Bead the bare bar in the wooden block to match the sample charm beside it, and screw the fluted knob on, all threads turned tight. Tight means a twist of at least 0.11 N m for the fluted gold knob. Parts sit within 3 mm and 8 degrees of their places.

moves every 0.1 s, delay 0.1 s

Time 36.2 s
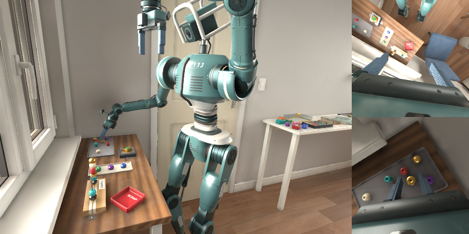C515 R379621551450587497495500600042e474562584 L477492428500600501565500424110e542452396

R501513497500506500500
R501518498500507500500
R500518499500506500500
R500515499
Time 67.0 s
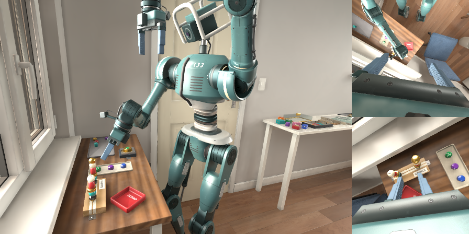C515 R433592421452587489487505599039e455574498 L476492428500600501565500424110e542452396

R476509549488524494500e509515539
R476509549487526494500e513514537
R477509548487528494500e514512533
R477509548487529493500e515510529
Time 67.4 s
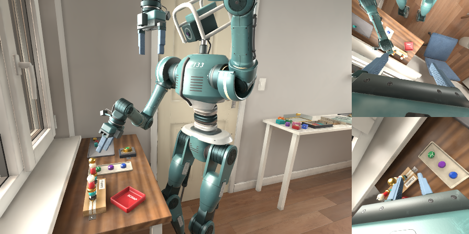C515 R421596444457590489526524593039e457581515 L477492428500600501565500424110e542452396

R478509547488530493500
R479508545488530493500
R479508545488531492500
R480509544489531492500
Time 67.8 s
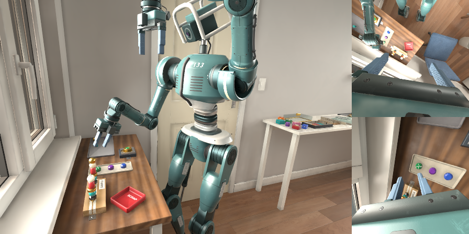C515 R411600464462592490566534567039e463584526 L477492428500600501565500424110e542452396

R481508543490532492500
R481508543490532492500e511503499
R480508545491533491500e507502496
R480509545492533491500e501501495
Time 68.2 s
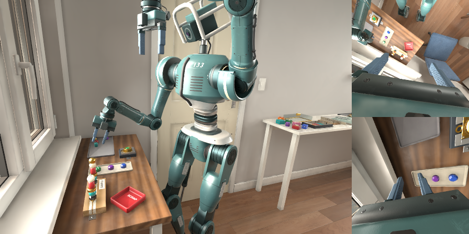C515 R402603482469595492592532524039e468586529 L477492428500600501565500424110e542452396

R480508544493533491500e495499495
R480508545494533491500e491498495
R479508547495534491500e487496495
R479509547496533491500
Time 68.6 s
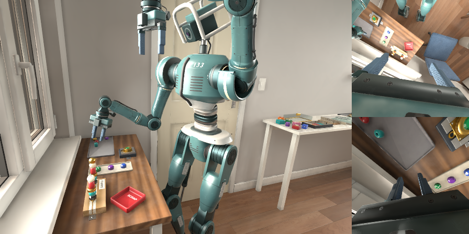C515 R394606498478597494596520480039e467586527 L477492428500600501565500424110e542452396

R479508548497532492500
R479508548498531492500
R478508549499530492500
R478508549500528493500
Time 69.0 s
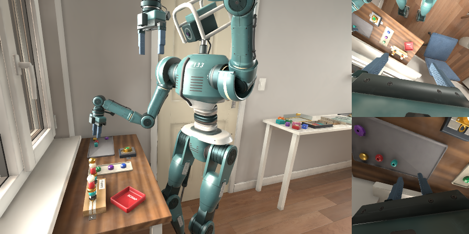C515 R383610521490599497573505432039e458582527 L477492428500600501565500424110e542452396

R478509549501526494500
R478510548501522495500
R479513545501512497500
R480516543501504499500
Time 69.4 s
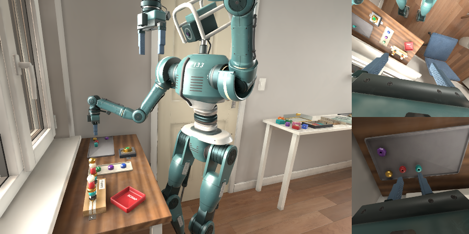C515 R373614541499600500542500409039e446575531 L477492428500600501565500424110e542452396

R484518533
R488517524
R493512513
R497505506
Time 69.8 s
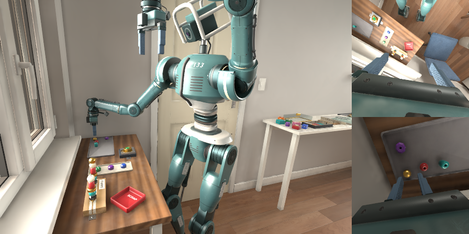C515 R366621556501600500538500408039e438569539 L477492428500600501565500424110e542452396

R499501501
hold
hold
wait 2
R500511500
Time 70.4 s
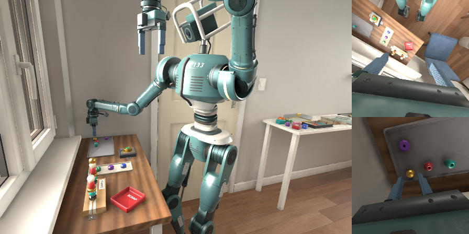C515 R365622557500600500539500408039e438568540 L477492428500600501565500424110e542452396

R500521500
R500523500
R499518500
R500511500
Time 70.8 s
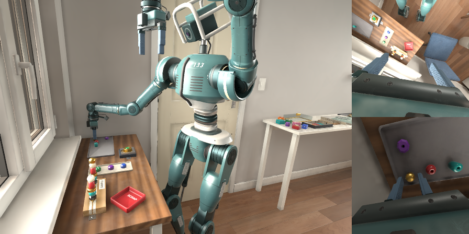C515 R365629557500600500539500408039e437568540 L477492428500600501565500424110e542452396

R500504500
R500501500
hold
hold
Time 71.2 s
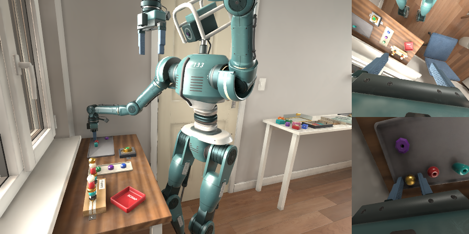C515 R365632558500600500539500408039e437567540 L477492428500600501565500424110e542452396

R500500500499500500461
hold
R500500500500500500500
hold
hold
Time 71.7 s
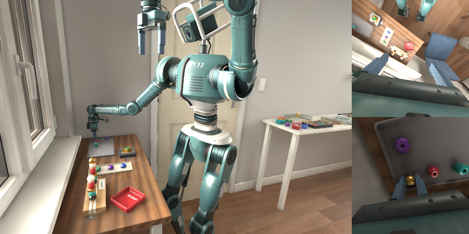C515 R365632558500600500539500408025e437567540 L477492428500600501565500424110e542452396

hold
R500498500
R500486500
R500471500
R501457499500497501500e502503497
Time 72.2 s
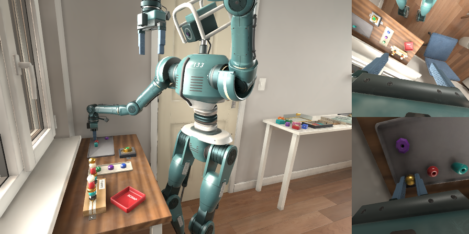C515 R365631557500600500539500408024e437567540 L477492428500600501565500424110e542452396

R502450495499493502500
R506451484499485504500
R512459470499477505500
R517473457500472506500
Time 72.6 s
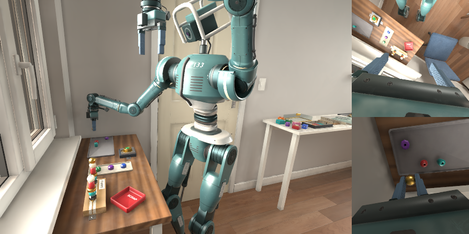C515 R366610555496600499549501413024e440570539 L477492428500600501565500424110e542452396

R519485449501469507500
R520493446501468508500
R520495445502467508500
R521496446503466508500
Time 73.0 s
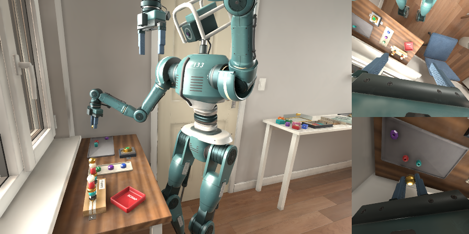C515 R374602535487599496581509441024e450577535 L477492428500600501565500424110e542452396

R520496446504465508500e520511495
R520495447505465507500e515508496
R520495449506465506500e510504499
R520495450507465505500e505502500
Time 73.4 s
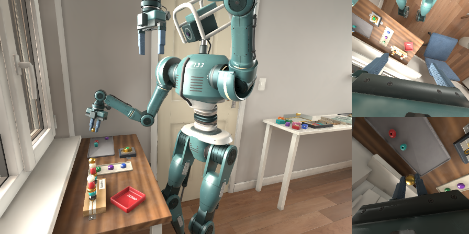C515 R383600512478597493597521488024e458582533 L477492428500600501565500424110e542452396

R520495451507466505500
R520495450508466504500
R520495451508466503500
R520495451509466501500
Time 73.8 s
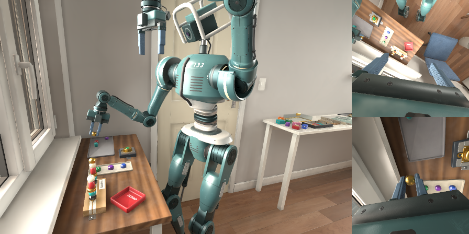C515 R393598492475597492588526540024e459582533 L477492428500600501565500424110e542452396

R520495451509467500500e485493483
R521495450509466499500e484492477
R523495449508466498500e484491474
R523495449508466497500e483489471
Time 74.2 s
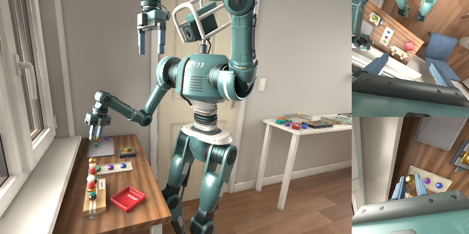C515 R401596473478597493562520576024e452579526 L477492428500600501565500424110e542452396

R524495448508466496500e483486468
R524495448507467496500e482482467
R524495447506468495500e484480464
R524495448505469494500
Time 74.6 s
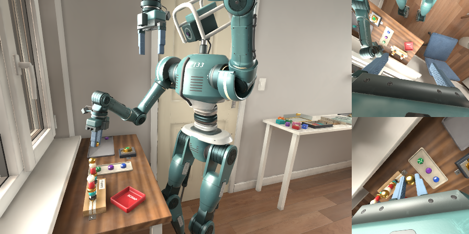C515 R413594449487599496511505599024e445573513 L477492428500600501565500424110e542452396

R525495447504471493500
R524496447503474494500
R522498448502478495500
R518503449500487497500
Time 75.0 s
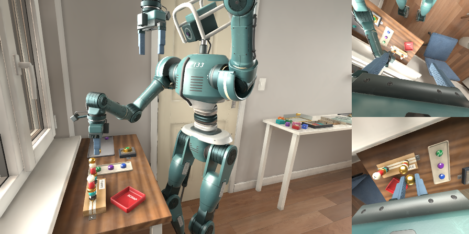C515 R423592427497600500469499595024e443564495 L477492428500600501565500424110e542452396

R514507452
R510510460499500500500
R506510471
R502507484
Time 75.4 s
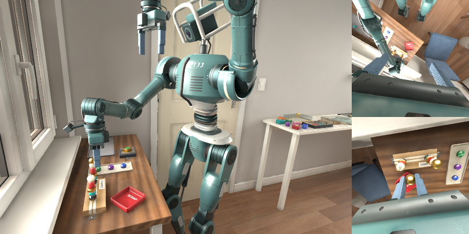C515 R430595408500600501457499590024e447554478 L477492428500600501565500424110e542452396

R500503493
R500501498
hold
hold
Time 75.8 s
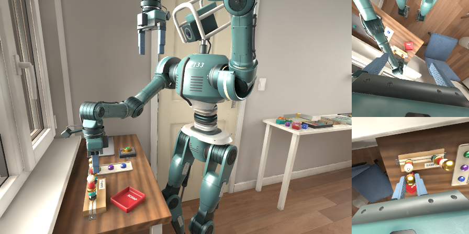C515 R431597403500600500458500591024e449552475 L477492428500600501565500424110e542452396

R500501500
hold
hold
hold
R494500497
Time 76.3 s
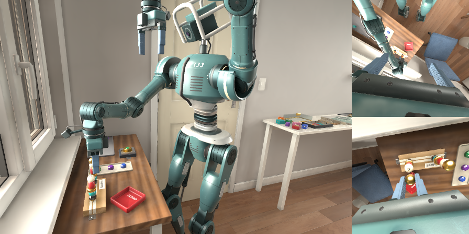C515 R431597403500600500458500591024e449552475 L477492428500600501565500424110e542452396

R489501495
R489502495
R492504497
hold
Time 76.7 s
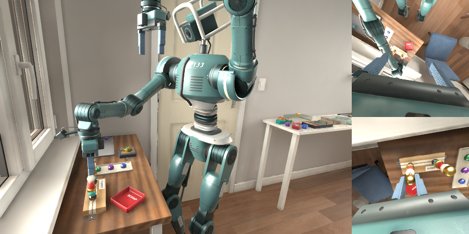C515 R428598402500600500458500591024e449549473 L477492428500600501565500424110e542452396

R499501500
hold
hold
R500502500
R500504500
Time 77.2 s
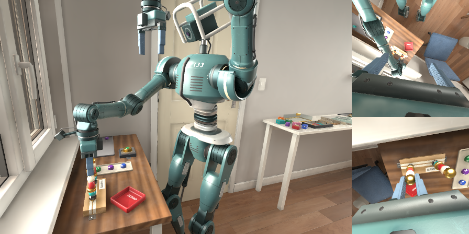C515 R427598401500600500458500591024e449548473 L477492428500600501565500424110e542452396

R500505500
R500506500
R500506499
R500505499
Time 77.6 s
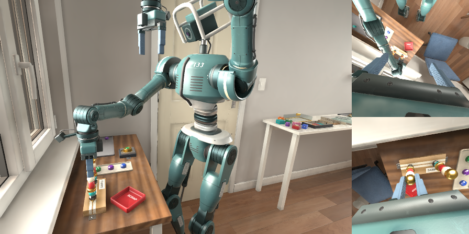C515 R427600401500600500458500591024e449549473 L477492428500600501565500424110e542452396

R500500500
hold
hold
hold
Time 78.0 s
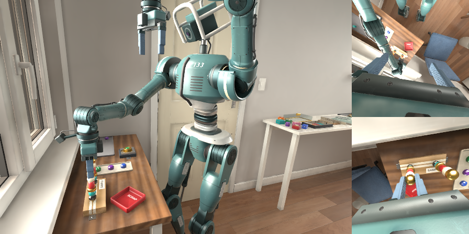C515 R427601401500600500458500591024e449549472 L477492428500600501565500424110e542452396

hold
hold
R500500499500523500500
R500500499500546500500
R500500500499556499500
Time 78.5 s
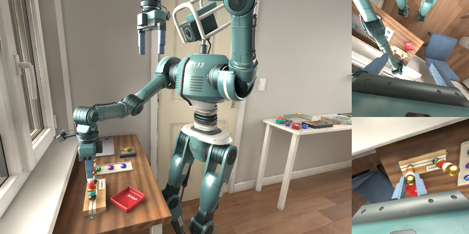C515 R427601401500600500480500598024e450549472 L477492428500600501565500424110e542452396

R500500500498556499500
R500500499499557499500
R501500499499556500500
R500500500499557500500
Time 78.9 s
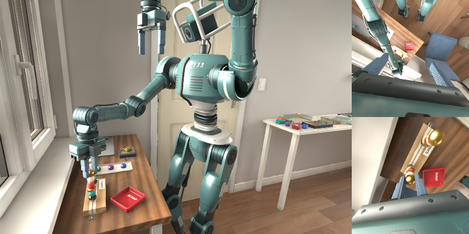C515 R427601401500600501558499581024e453550471 L477492428500600501565500424110e542452396

R500500500499556499500
R499500499499556499500
R500500500499557500500
R500500500499556500500e504502499
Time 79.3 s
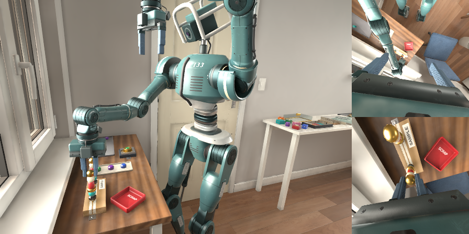C515 R427601401500600500599500512024e456551470 L477492428500600501565500424110e542452396

R500500500499557499500
R500500500499557499500e500500500
R500501500499556499500
R500501499499556499500e499500501
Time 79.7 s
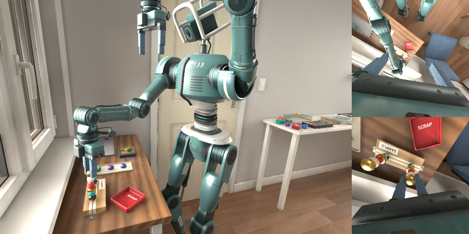C515 R427601401500600500576500435024e457551469 L477492428500600501565500424110e542452395

R500501499499556499500
R500501500499557499500e499501501
R501501500498557499500
R500501500498557499500e500502500
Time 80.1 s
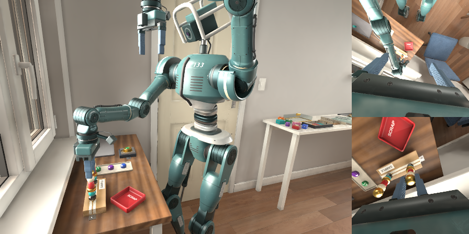C515 R427601401500600500503500400024e457551469 L477492428500600501565500424110e542452395

R500501499499557499500e498499501
R499501500499556499500
R499501500499557499500e500501500
R500501499499557500500
